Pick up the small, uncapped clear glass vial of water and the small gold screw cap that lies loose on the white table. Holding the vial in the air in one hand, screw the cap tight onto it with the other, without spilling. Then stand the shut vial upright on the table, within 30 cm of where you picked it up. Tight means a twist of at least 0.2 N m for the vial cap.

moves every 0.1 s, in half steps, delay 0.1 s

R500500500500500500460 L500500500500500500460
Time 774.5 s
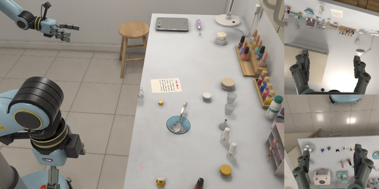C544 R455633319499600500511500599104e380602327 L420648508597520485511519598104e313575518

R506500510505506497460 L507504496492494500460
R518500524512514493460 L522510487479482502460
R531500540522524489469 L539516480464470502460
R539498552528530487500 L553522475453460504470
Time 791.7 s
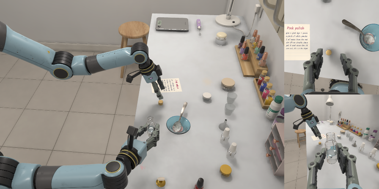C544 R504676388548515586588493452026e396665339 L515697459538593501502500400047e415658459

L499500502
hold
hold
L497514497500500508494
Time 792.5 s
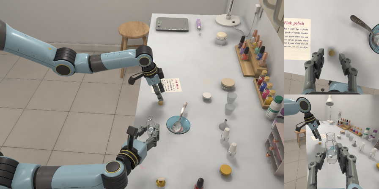C544 R504676388548515586588493452026e396665339 L516704461529596502506500400041e419652458

L501538498
L501522498
hold
hold
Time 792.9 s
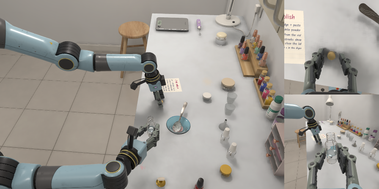C544 R504677388548515586588493452026e396665339 L516713461524597501506500400041e423646457

hold
hold
L500498500500500500460
L498498499500500500460
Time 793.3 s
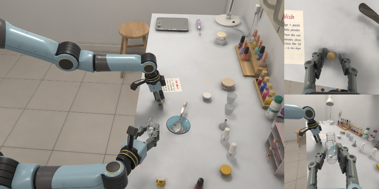C544 R504676388548515586588493452026e396665339 L516713461524597501506500400041e423646457

L498498499500500500460
L498500501500500500465
hold
hold
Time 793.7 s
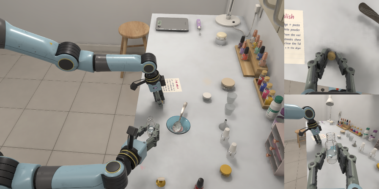C544 R504676388548515586588493452026e397665339 L516713461524597501506500400023e423646457

L499482498
L499456496500502500500
L496430476500510500500
L488416445498522501500
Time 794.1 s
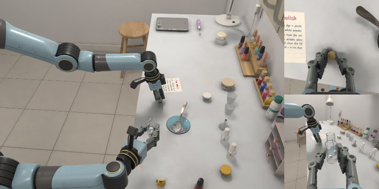C544 R504677388548515586588493452026e397665339 L516709461524597501506500400022e422647457

L483408419498530501500
L481408405496534501500
L480408401496538501500
L478408400496538501500
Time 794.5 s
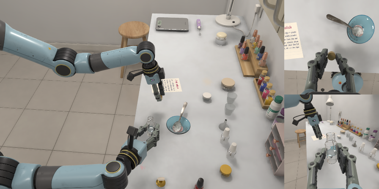C544 R504676388548515586588493452026e397665339 L513691447524597496488499401022e420650452

L480406401496538499500
L480406399494538498500
L480406399494538498500
L478406399495538496500
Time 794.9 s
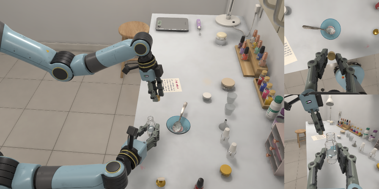C544 R504676388548515586588493452026e397665339 L509673427523596487462497407022e422647443

L480410401495536496500
L480416401495534495500
L482438406495528496500
L485470411497516497500
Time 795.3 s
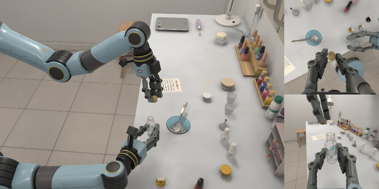C544 R504676388548515586588493452026e397665339 L505655407522595479441495420022e424639432

L490496425498506499500
L492508440
L496506462
hold
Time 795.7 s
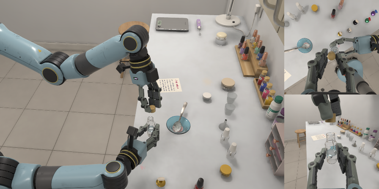C544 R504677388548515586588493452026e396665339 L503652392520595476435495424022e423636423

hold
hold
hold
L498500499
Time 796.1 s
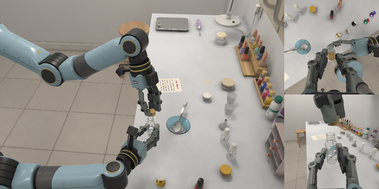C544 R504676388548515586588493452026e397665339 L503653389521595476435495424022e423635422

L496504501
L494508500
L493510502
L494510500
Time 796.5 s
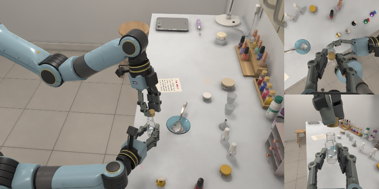C544 R504676388548515586588493452026e397665339 L502653390521595476435495424022e422636422

L496510501
L496510501
L498510501
L498512499
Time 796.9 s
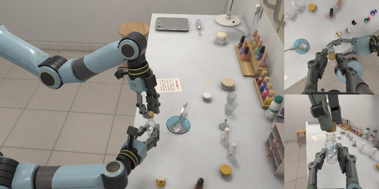C544 R504676388548515586588493452026e397665339 L502655390521595476435495424022e421638422

L498512499
L499510498
L500508500
L500508500
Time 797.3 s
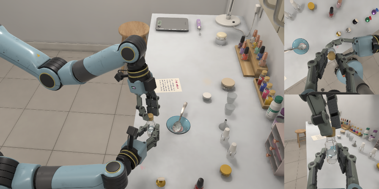C544 R504677388548515586588493452026e396665339 L501658389521595476435495424022e420640422

L500508500
L498506499
L498506499
R498498499500500500500 L498498499
